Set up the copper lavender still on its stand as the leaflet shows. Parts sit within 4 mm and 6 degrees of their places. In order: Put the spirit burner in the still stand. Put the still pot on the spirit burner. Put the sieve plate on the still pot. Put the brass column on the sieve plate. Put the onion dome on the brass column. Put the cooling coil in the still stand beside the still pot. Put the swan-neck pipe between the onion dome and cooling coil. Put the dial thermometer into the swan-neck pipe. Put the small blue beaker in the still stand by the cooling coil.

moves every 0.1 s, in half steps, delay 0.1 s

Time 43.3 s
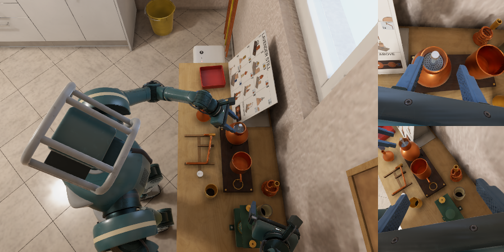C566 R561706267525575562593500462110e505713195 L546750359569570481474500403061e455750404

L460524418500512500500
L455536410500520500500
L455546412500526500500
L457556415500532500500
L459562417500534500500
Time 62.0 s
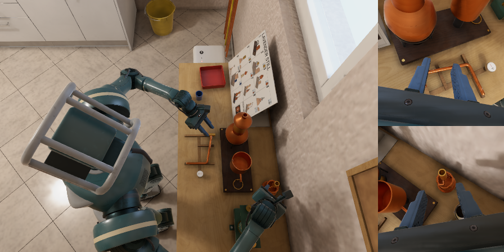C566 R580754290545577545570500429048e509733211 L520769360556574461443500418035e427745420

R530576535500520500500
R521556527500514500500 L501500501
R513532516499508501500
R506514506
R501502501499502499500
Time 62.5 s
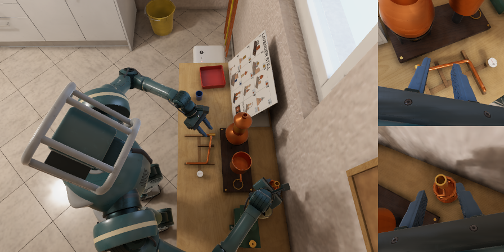C566 R586771298550578537559500419048e510741222 L519771360555574461441500419035e426745420

hold
R500500500
hold
R504506501
R513518507
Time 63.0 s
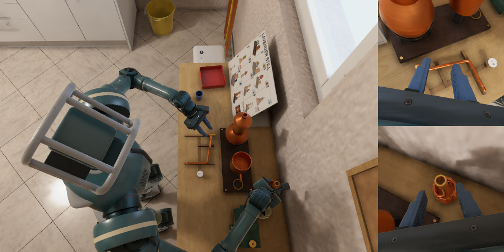C566 R587771298551578536558500419048e510741222 L519771360555574461442500419035e426745420

R520532514
R527540518
R525540517
R521532516
R514520511
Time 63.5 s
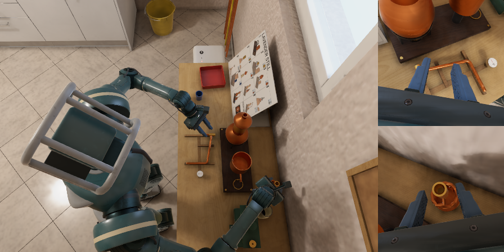C566 R592779301551578536558500419048e511742228 L519771360555574461442500419035e426745420

R507510504
hold
hold
R499500501500500500460
R499500501500500500460
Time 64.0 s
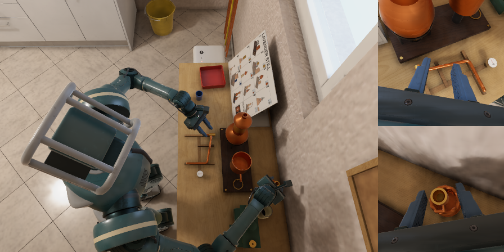C566 R594782303551578536558500419048e512743231 L519771360555574461442500419035e426745420

R500500500500500500460
R500500500500500500464
hold
hold
hold
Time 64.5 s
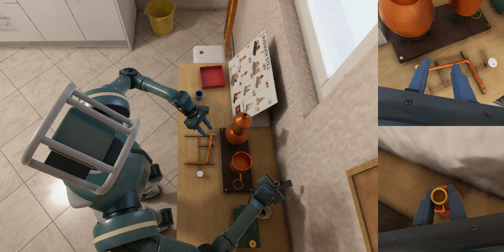C566 R594782303551578536558499419022e512743231 L519771360555574461442500419035e426745420

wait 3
R500482500
R497464500
R493438499
R483422500500498500500
R467406501500496500500
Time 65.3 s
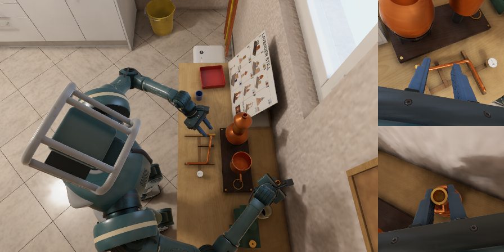C566 R593776303551578536558500419021e513741230 L519771360555574461442500419035e426745420

R451404504500494500500
R445402504499494499500
R442404507500494500500
R439406516500492500500
R434416527500490500500e513482510
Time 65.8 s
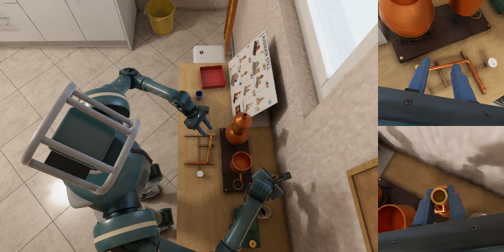C566 R581751304550578538562499421021e515734224 L519771360555574461441500419035e426745420

R428436547500490500500
R425458564500490500500
R429482576500488500500
R439502578500490500500
R455512565501492501500
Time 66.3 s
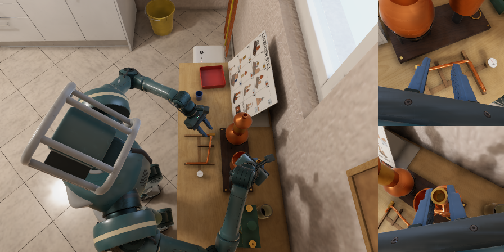C566 R563737316546578542569499427021e519732231 L519771360555574461442500419035e426745420

R470512544501494501500
R486508520
R496502507
hold
hold
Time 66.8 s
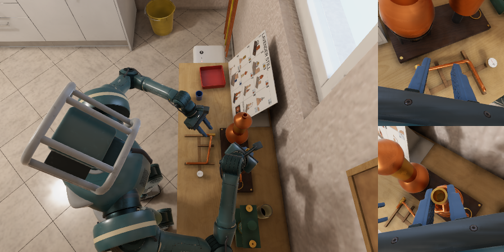C566 R556739326544578545572500430021e519733238 L519771360555574461442500419035e426745420

R501512501
R504526501
R503540500
R501546499
R500552500
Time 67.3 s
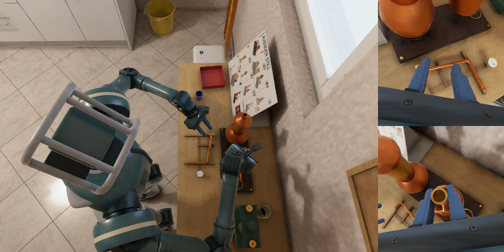C566 R556744327544578545572500430021e518735237 L519771360555574461442500419035e426745420

R500552500
R500550500
R499542499
R499532499
R500524500
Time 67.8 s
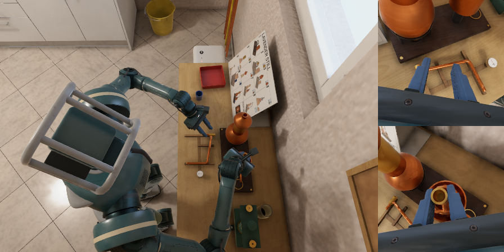C566 R556757327544578545572500430021e514741235 L519771360555574461442500419035e426745420

R500512500
R500504500500502500500
hold
hold
R500502500500500500514
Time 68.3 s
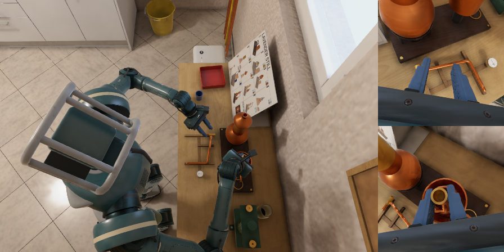C566 R556760327545578544571499430021e513742234 L519771360555574461442500419035e426745420

hold
hold
hold
R499498499
R493486493
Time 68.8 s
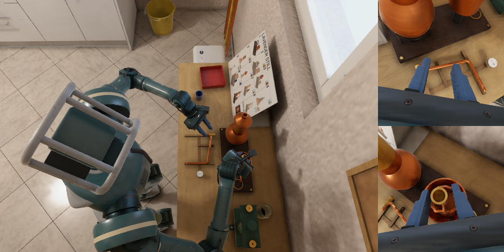C566 R556760327545578544571499430035e513742234 L519771360555574461442500419035e426745420

R486472483
R480456466
R480446449 L499500499500502500497
R493448428501500499500 L500504497503506500500
R507454411503500497500 L501510496506510500500
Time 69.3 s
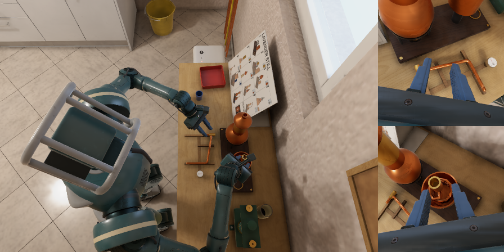C566 R553750319545577545571499430035e513739229 L519771360554574460441501419032e426745420

R517460401 L501516490508520500500
R518460400503500497500 L500520486513528501500
R518462405 L500524486517532500500
R517466412501500499500 L501526484518534501500
R513474431501500499500 L501528484518534501500
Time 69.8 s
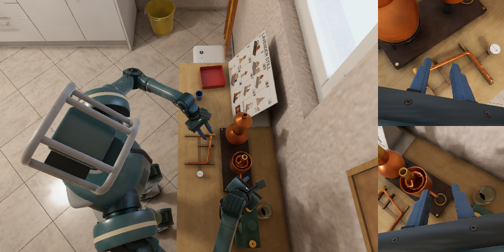C566 R557740294547575546571499429035e507732207 L519776357546579458425509435032e431744420

R508482455 L501528484517534500500
R504492479 L500528486517534500500
R501496493500502500500 L501526487518534501500
L501526487518534501500
L500528486517536500500
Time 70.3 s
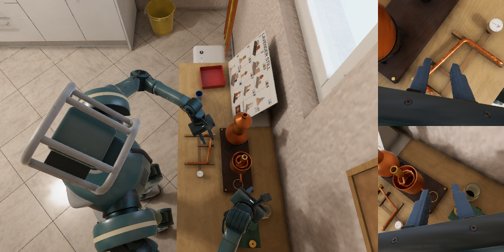C566 R558736285547575547570499429035e502727199 L520783353532586460409517463032e439745417

L500528486517534500500
L503526486517534500500
L503526489518534501500
L503526489518534501500
L501524490516532501500
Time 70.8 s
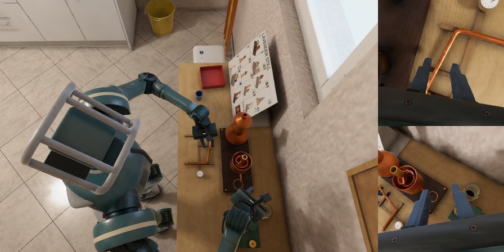C566 R558736285548575546570499429035e502727199 L520790350520592466402520496032e448745414

L501524490516530501500
L501518490511524500500
L500512494508516500500
hold
L500502500
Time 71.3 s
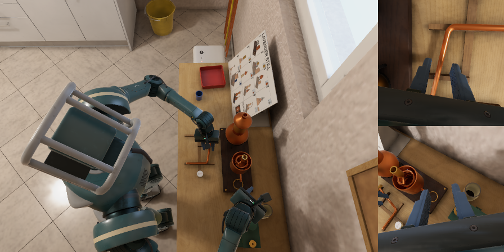C566 R558736285548575546570499429035e502727199 L520795348513595472404519519032e454745410

L500502500500500500500
hold
L501502499
L501514496
L503526492
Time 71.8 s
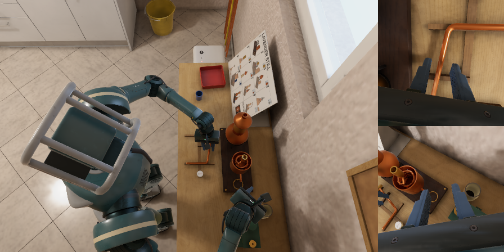C566 R558736285548575546570499429035e502727199 L521795347513595472404519519032e455745410

L503534489
L504532490
L503520494
hold
hold
